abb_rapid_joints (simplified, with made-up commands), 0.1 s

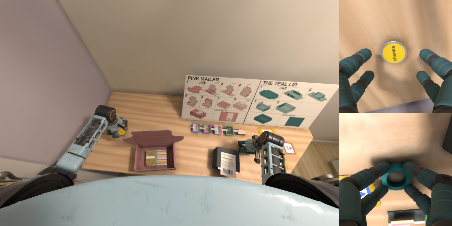R joints -15 14 25 87 20 -75 -104, 305 -454 18, 7 -2 -100, 21 98 0, 17, tips 19 -15 130, 19 18 131, -19 21 131, -19 -19 131. L joints 4 27 -17 87 23 -82 -13, 416 312 53, 3 6 -100, -89 46 0, 65, tips 19 41 131, 19 -41 131, -19 -41 131, -19 41 131. Torso joints 871. Base. Head 0 60. Camera 119 0 775, 50 0 -87, 0 -100 0
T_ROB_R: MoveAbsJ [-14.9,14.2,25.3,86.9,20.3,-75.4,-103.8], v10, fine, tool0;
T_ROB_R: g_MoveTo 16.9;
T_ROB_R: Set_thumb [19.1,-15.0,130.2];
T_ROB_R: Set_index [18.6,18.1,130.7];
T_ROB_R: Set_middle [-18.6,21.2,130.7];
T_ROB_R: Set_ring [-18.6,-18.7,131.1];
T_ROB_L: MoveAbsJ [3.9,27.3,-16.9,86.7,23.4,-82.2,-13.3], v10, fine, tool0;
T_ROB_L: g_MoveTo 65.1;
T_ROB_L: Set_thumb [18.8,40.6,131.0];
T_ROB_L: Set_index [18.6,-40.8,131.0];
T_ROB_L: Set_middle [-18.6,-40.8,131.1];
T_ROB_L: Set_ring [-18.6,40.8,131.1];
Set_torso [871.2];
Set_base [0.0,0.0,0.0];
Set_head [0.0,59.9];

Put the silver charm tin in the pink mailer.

T_ROB_R: MoveAbsJ [-15.3,14.2,25.5,88.2,20.3,-76.4,-103.5], v60, fine, tool0;
T_ROB_R: g_MoveTo 2.0;
T_ROB_R: Set_thumb [18.5,-5.6,126.4];
T_ROB_R: Set_index [18.6,1.8,124.2];
T_ROB_R: Set_middle [-18.6,3.9,124.7];
T_ROB_R: Set_ring [-18.6,-1.2,124.5];
T_ROB_L: g_MoveTo 65.4;
T_ROB_L: Set_thumb [18.8,40.8,131.0];
T_ROB_L: Set_index [18.6,-41.1,131.0];
T_ROB_L: Set_middle [-18.6,-41.3,131.0];
T_ROB_L: Set_ring [-18.6,41.6,131.1];
